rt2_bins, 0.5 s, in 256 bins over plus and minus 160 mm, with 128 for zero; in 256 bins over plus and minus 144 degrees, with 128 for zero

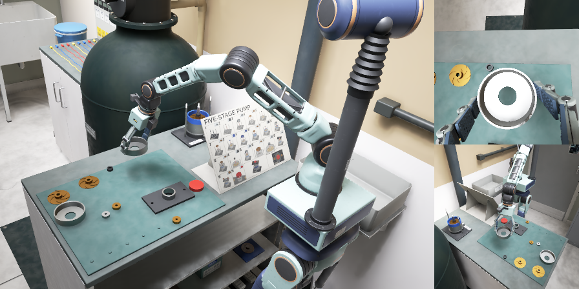R 636 323 152, 33 11 -94, 29 -96 -1, 100. Base. Camera -464 913 974, 62 -57 -55, -64 -77 8

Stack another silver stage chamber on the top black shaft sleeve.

0 153 39 157 128 128 111 93 128 128 128
